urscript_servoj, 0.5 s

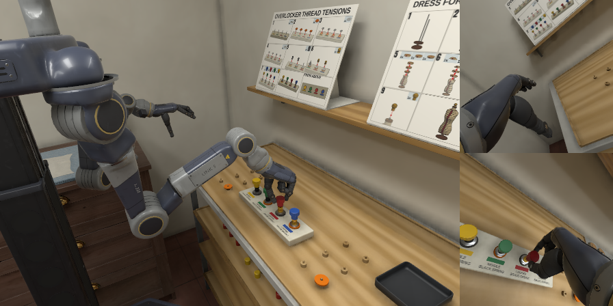R joints -37 19 37 99 -17 -77 6, 522 -179 90, 0 0 -100, 98 -18 0, 12, tips 15 28 124, 15 65 125, 6 44 63, -10 41 57, -22 42 51. L joints 22 -7 30 127 52 -72 -43, 399 351 201, 50 -1 -87, -87 0 -50, 96, tips 15 12 123, 21 -106 124, 4 -106 125, -13 -107 122, -28 -104 102. Torso joints 587. Base. Camera 93 -819 589, 36 84 -41, 90 -43 -8
servoj([-0.6431, 0.3384, 0.6515, 1.7216, -0.2926, -1.3446, 0.1016]) # right
rq_move(224) # right
set_thumb([0.015, 0.028, 0.124]) # right
set_index([0.015, 0.065, 0.125]) # right
set_middle([0.006, 0.044, 0.063]) # right
set_ring([-0.010, 0.041, 0.057]) # right
set_little([-0.022, 0.042, 0.051]) # right
servoj([0.3846, -0.1186, 0.5177, 2.2213, 0.8994, -1.2613, -0.7520]) # left
rq_move(0) # left
set_thumb([0.015, 0.012, 0.123]) # left
set_index([0.021, -0.106, 0.124]) # left
set_middle([0.004, -0.106, 0.125]) # left
set_ring([-0.013, -0.107, 0.122]) # left
set_little([-0.028, -0.104, 0.102]) # left
set_torso([0.587])
set_base([0.000, 0.000, 0.0000])

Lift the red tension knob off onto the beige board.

servoj([-0.2553, 0.4888, 0.5885, 1.5212, 0.3203, -1.6428, -1.0678]) # right
rq_move(255) # right
set_thumb([0.016, 0.044, 0.119]) # right
set_index([0.018, 0.047, 0.120]) # right
set_middle([0.006, 0.045, 0.063]) # right
set_ring([-0.010, 0.043, 0.056]) # right
servoj([0.3850, -0.1197, 0.5180, 2.2222, 0.9003, -1.2609, -0.7524]) # left
